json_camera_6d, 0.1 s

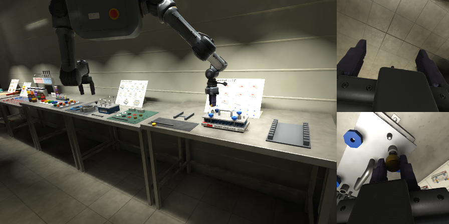R 304 -55 1288, 9 95 31, -22 -28 93, 27. L -613 -144 1425, 7 95 30, 94 3 -34, 94. Base. Camera 505, -8 -95 -30
{"right": {"position": [0.304, -0.055, 1.288], "rotation": [-0.971, 0.155, -0.184, -0.222, -0.281, 0.934], "gripper": 0.027}, "left": {"position": [-0.613, -0.144, 1.425], "rotation": [0.331, -0.307, 0.892, 0.941, 0.033, -0.338], "gripper": 0.094}, "base": [0.000, 0.000, 0.000]}

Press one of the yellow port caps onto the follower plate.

{"right": {"position": [0.306, -0.034, 1.294], "rotation": [-0.971, 0.156, -0.183, -0.221, -0.281, 0.934], "gripper": 0.000}, "left": {"position": [-0.613, -0.144, 1.425], "rotation": [0.331, -0.307, 0.892, 0.941, 0.033, -0.338], "gripper": 0.094}, "base": [0.000, 0.000, 0.000]}
